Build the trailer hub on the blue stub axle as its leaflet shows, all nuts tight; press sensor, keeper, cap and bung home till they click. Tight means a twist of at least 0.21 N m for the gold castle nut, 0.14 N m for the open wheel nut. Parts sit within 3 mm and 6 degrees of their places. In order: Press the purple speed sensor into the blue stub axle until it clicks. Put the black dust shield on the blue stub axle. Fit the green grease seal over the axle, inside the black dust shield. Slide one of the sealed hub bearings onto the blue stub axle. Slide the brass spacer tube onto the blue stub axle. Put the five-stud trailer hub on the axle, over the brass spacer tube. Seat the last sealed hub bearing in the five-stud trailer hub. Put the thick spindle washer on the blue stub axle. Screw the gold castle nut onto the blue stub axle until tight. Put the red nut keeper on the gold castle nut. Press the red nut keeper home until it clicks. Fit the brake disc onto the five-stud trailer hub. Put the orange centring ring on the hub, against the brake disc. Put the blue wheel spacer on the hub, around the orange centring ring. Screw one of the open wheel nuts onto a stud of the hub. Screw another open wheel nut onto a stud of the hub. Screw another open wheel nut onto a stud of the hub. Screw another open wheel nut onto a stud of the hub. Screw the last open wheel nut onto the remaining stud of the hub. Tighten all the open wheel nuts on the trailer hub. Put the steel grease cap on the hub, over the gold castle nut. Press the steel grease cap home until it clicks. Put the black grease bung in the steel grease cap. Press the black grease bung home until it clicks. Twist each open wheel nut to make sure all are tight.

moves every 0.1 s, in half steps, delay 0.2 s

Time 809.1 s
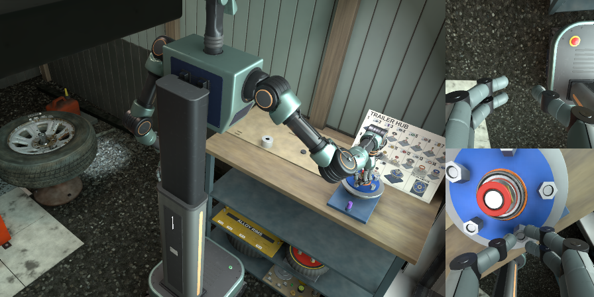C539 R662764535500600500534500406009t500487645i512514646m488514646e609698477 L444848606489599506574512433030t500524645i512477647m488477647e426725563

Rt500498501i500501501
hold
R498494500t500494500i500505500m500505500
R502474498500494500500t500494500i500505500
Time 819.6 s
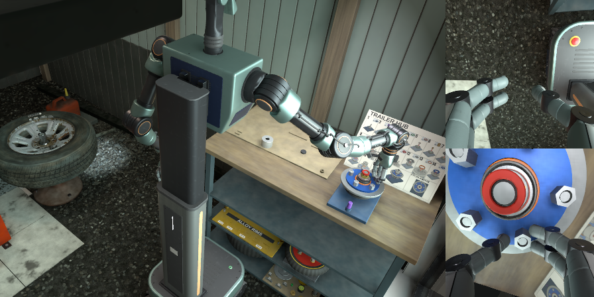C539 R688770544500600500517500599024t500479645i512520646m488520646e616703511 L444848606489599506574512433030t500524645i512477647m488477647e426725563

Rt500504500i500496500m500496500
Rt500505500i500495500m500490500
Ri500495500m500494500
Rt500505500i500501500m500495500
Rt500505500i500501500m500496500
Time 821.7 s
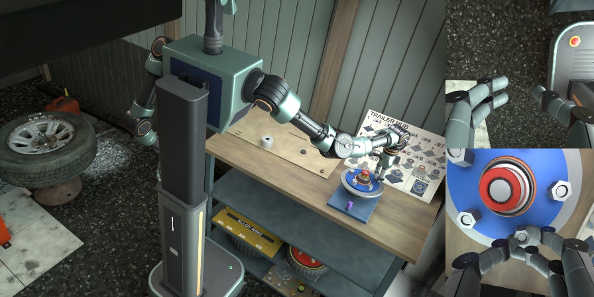C539 R688768542500600500535500594000t500491643i512515647m488493639e616702510 L444848605489599506574512433030t500524645i512477647m488477647e426726563

R493504514500526500500t500515493i500482493m500503502
R493504514500524500500t500514493i500482493m500504502
R491504514502516500500t500514493i500482493
R491506514t500513494i500482493m500505502
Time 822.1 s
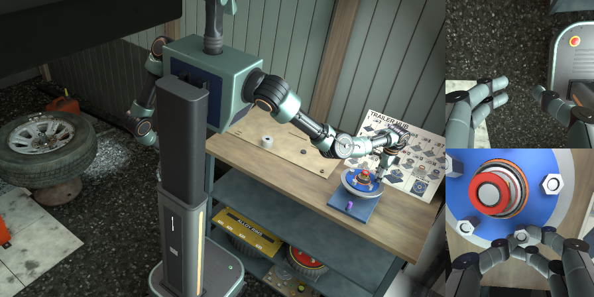C539 R688768542500600499550501587000t500490644i512516647m488494639e616702510 L444848606489599506574512433030t500524645i512477647m488477647e426725563

Ri500482493
R489504515500502502500i500480492
Rt500514493m500504502
Ri500479491m500503502
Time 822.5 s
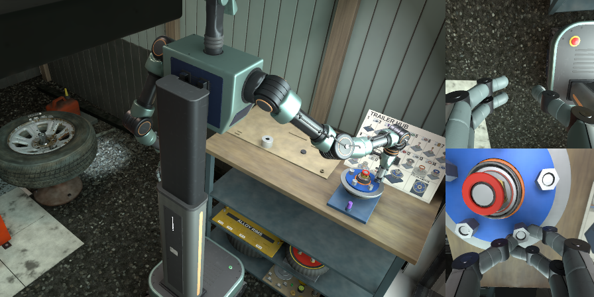C539 R689768542501600499554500584000t500490644i512518648m488494639e616702509 L444848606489599506574512433030t500524645i512477647m488477647e426725563

hold
Rt500512494i500481492m500500501
Rt500509496i500485495
R487494507t500503499i500495499
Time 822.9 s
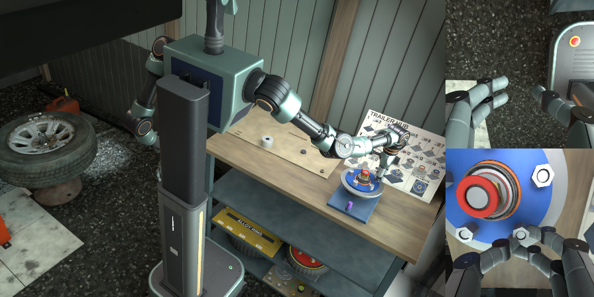C539 R689769543501600499554500584000t500492643i512515647m488497641e616702510 L444848606489599506574512433030t500524645i512477647m488477647e426726563

R487486507t500499500i500500499m500501500
R487480507t500499499i500501499m500503500
R489472506t500498499
R491470504
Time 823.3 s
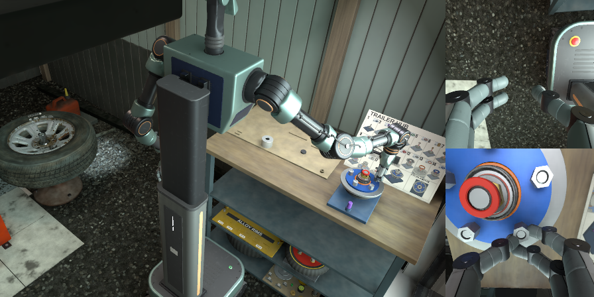C539 R689768543500600499554500584000t500490644i512518647m488497641e616702510 L444848606489599506574512433030t500524645i512477647m488477647e426726563

R496478499m500506502
R500488498t500497501i500497500m500511504
Rt500496502i500497500m500512505
Rm500510504
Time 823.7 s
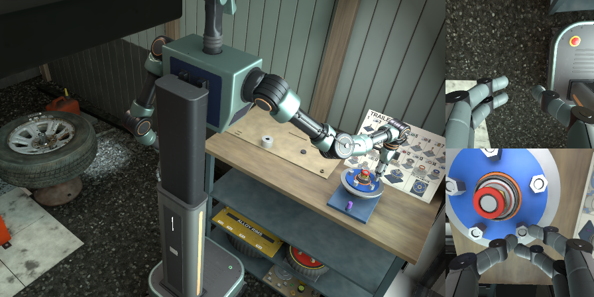C539 R687763544500600500554500584004t500489643i512518647m488501642e616702508 L444848606490599506574512433030t500524645i512477647m488477647e426725563

Rt500497501m500507502
R496492501t500495501i500503500m500508501
R495474503500496500500t500494501i500504500m500508501
R495458507500488500500i500504500
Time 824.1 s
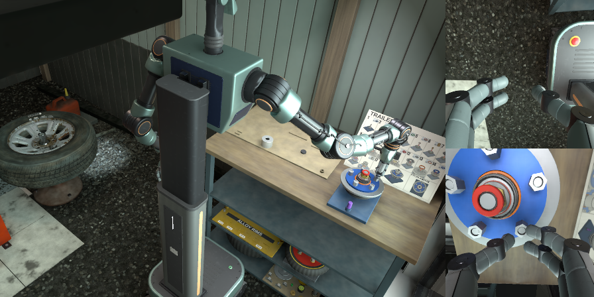C539 R688763544500600500554500584013t500485645i512516647m488513646e616702508 L444848606489599506574512433030t500524645i512477647m488477647e426725563

R494464511500468500500t500497500m500503500
R493482516500448500500
R492494520500438500500
R491498523500434500500
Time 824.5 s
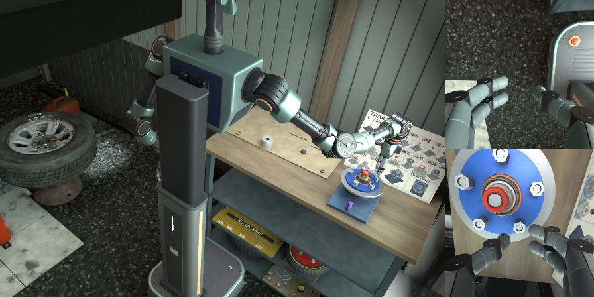C539 R687757546500600500540500592023t500479646i512520647m488520647e617701508 L444848606489599506574512433030t500524645i512477647m488477647e426725563

R490498521500434500500
R490496521500434500500
R488498521502434500500
R486498519502434500500
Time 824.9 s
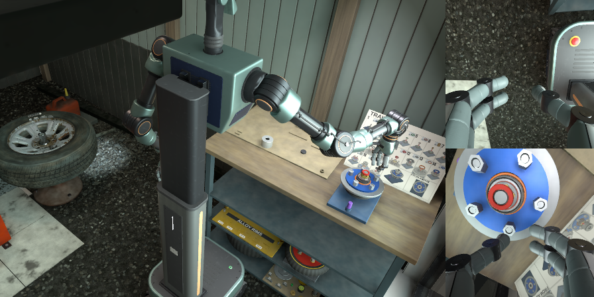C539 R686757550500600499494501600024t500479645i512520647m488520646e617701511 L444848606489599506574512433030t500524645i512477647m488477647e426725563

R483498516500436500500
R481496516500436500500
R481498516500434500500
R479498515500434500500
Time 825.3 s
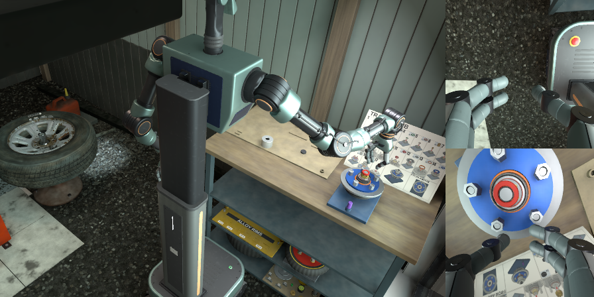C539 R683757554500600500449500586024t500479645i512520647m488520646e616703513 L444848606489599506574512433030t500524645i512477647m488477647e426725563

R478500513500436500500
R480504511500438500500
R485524507500454500500
R489546506500468500500
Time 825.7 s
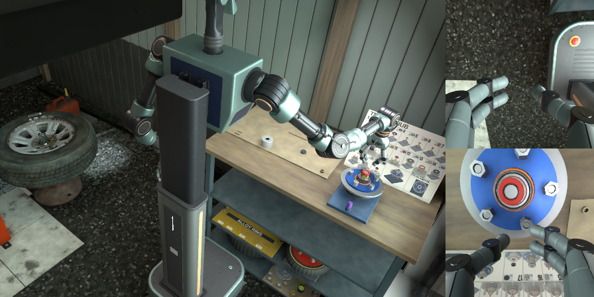C539 R679757558500600500415500553024t500479645i512520647m488520646e614705513 L444848606489599506574512433030t500524645i512477647m488477647e426725563

R493556504
R494552501
R496530499
R498510498
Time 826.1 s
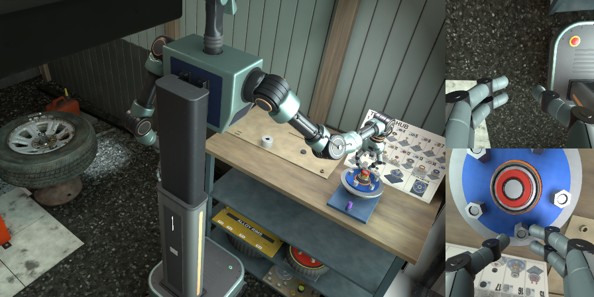C539 R678766559500600500406500535024t500479645i512520647m488520646e612707515 L444848606489599506574512433030t500524645i512477647m488477647e426725563

R500498498502500498500
hold
hold
hold
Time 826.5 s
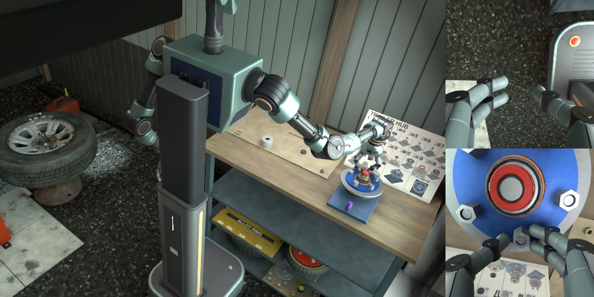C539 R678769559500600500406500535024t500479645i512520647m488520646e611708515 L444848606489599506574512433030t500524645i512477647m488477647e426725563

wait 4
R499496496
R501496496
hold
hold
